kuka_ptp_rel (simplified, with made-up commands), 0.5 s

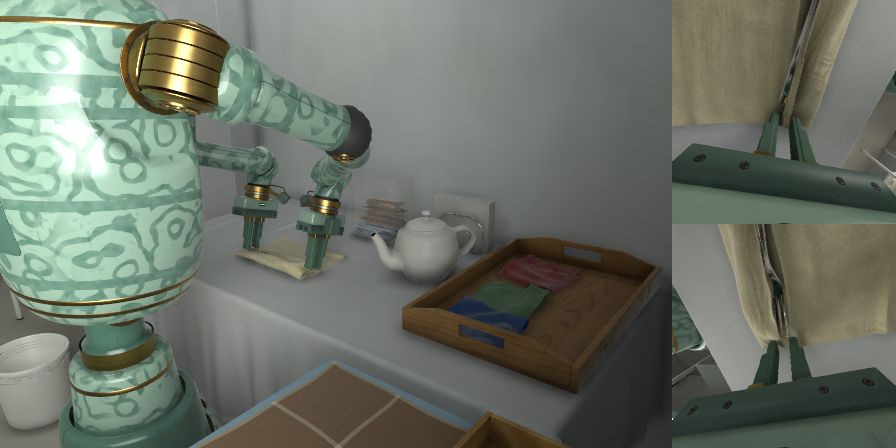R joints 74 7 -104 58 121 -87 -14, 448 -42 26, -31 4 -95, 95 1 -31, 16. L joints 57 28 -74 72 106 -106 -16, 449 191 21, -30 -4 -95, -95 0 30, 16. Torso joints 348. Base. Camera -332 -884 495, 68 66 -31, 69 -72 -5

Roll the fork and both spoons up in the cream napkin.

R: PTP_REL {A1 -0.21, A2 -1.36, A3 0.80, A4 -3.82, A5 0.84, A6 -1.23, A7 -1.88}
R: GRIP(15.7)
L: PTP_REL {A1 0.83, A2 -1.39, A3 0.33, A4 -3.00, A5 0.30, A6 -0.41, A7 -1.43}
L: GRIP(16.4)
